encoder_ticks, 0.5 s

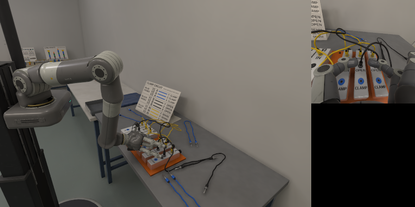R joints 28 70 11 125 -7 -91 94, 615 3 993, 90 28 -34, 32 -94 7, 25, tips 0 -25 158, 30 123 159, 0 23 160, -30 124 157. Torso joints 991. Base. Camera 465 -843 1619, 17 90 -41, 99 -17 3
2363,2849,2178,3475,1963,1018,3116,25,0,-25,158,30,123,159,0,23,160,-30,124,157,991,0,0,2048

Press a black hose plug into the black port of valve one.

2425,2565,2349,3599,2097,1415,2888,25,0,-25,158,30,125,157,0,23,160,-30,125,156,991,0,0,2048
